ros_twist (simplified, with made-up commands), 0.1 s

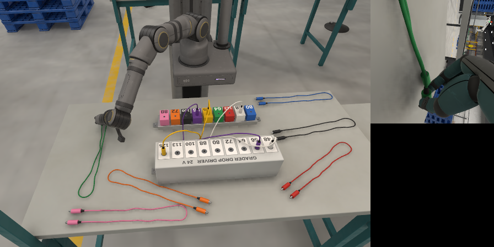R 346 -386 24, -71 8 -70, -13 -99 2, 1, tips 11 31 104, 13 52 105, 5 37 54. Base. Camera 1087 -102 748, -69 4 -72, 7 100 -1

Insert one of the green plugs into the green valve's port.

twist: {linear: {x: 0.000, y: 0.003, z: 0.022}, angular: {x: 0.00, y: 0.00, z: 0.00}}
gripper: {position: 0.000}
thumb: {thumb_x: 0.000, thumb_y: 0.000, thumb_z: 0.000}
index: {index_x: 0.000, index_y: 0.000, index_z: 0.000}
middle: {middle_x: 0.000, middle_y: 0.000, middle_z: 0.000}
cmd_vel: {linear: {x: 0.000, y: 0.000}, angular: {z: 0.00}}
